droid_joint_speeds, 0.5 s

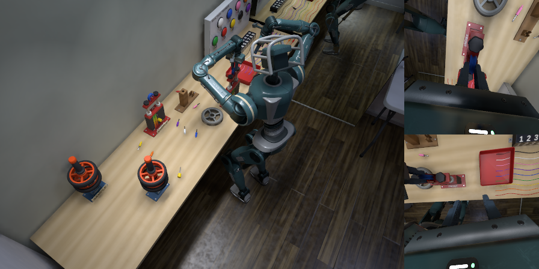R joints 142 64 -99 125 -59 95 39, 328 -226 384, 25 11 -96, 42 -91 1, 50. L joints 108 8 -81 97 109 -97 18, 354 -52 308, 1 -3 -100, 96 28 0, 13. Torso joints 370. Base. Camera -563 1029 1521, 44 -38 -81, -67 -75 -1

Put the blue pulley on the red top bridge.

[0.00, 0.01, 0.00, 0.00, 0.00, 0.00, -0.01, 0.54, 0.01, -0.02, 0.00, -0.02, 0.00, -0.01, 0.00, 0.73, 0.000, 0.000, 0.001, 0.001]
